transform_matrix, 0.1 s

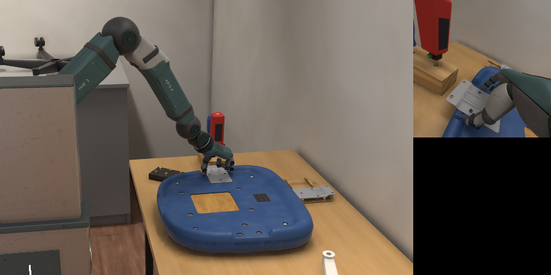R 335 -541 77, 33 0 -95, 2 -100 1, 49, tips 15 3 125, 15 90 126, 7 45 63. Base. Camera -1254 -168 787, 92 -19 -34, -20 -98 3
matrix: 0.945 0.017 0.327 0.335 0.019 -1.000 -0.004 -0.541 0.326 0.010 -0.945 0.077; gripper: 0.049; thumb: 0.015 0.003 0.125; index: 0.015 0.090 0.126; middle: 0.007 0.045 0.063
base: 0.000 0.000 0.000

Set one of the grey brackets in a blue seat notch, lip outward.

matrix: 0.944 0.019 0.328 0.337 0.021 -1.000 -0.003 -0.541 0.328 0.009 -0.945 0.095; gripper: 0.055; thumb: 0.015 -0.003 0.125; index: 0.015 0.095 0.126; middle: 0.007 0.044 0.067
base: 0.000 0.000 -0.001
